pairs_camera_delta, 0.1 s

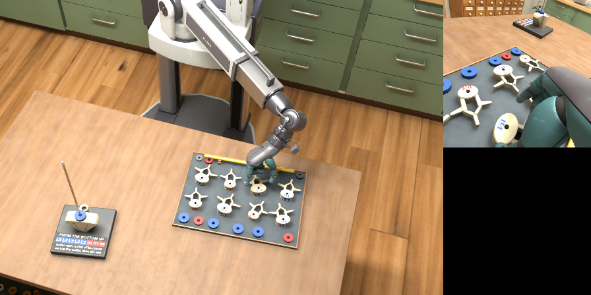R 122 108 1853, 3 86 50, -99 11 -12, 39, tips 15 8 122, 15 87 123, 6 37 87, -8 31 78, -19 33 70. Base. Camera 1615, 3 -60 -80

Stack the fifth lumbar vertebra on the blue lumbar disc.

position x=+2 y=+1 z=+2 rotation rx=+0.1 ry=+0.1 rz=-0.2 grip=-1 thumb thumb_x=+0 thumb_y=-1 thumb_z=+0 index index_x=+0 index_y=+0 index_z=+0 middle middle_x=+0 middle_y=+0 middle_z=+0 ring ring_x=+0 ring_y=+0 ring_z=-1 little little_x=+0 little_y=+0 little_z=+0 | base forward=+0 left=+0 turn_left=+0.0
